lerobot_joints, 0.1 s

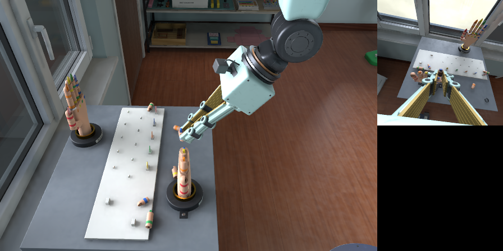R joints 16 48 135 -12 -39 -5, 747 -154 1015, 59 -3 -80, 1 -100 4, 14. Torso joints 329. Base. Camera 741 404 1544, 1 -74 -67, -100 -2 1
{"j1.pos": 15.7, "j2.pos": 48.0, "j3.pos": 134.6, "j4.pos": -12.5, "j5.pos": -38.9, "j6.pos": -5.1, "grip.pos": 8, "t1.pos": 329.1, "forward.pos": 0.0, "left.pos": 0.0, "turn_left.pos": 0.0}

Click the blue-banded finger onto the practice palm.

{"j1.pos": 18.0, "j2.pos": 52.6, "j3.pos": 137.6, "j4.pos": -15.5, "j5.pos": -53.2, "j6.pos": -5.3, "grip.pos": 0, "t1.pos": 329.0, "forward.pos": 0.0, "left.pos": 0.0, "turn_left.pos": 0.0}
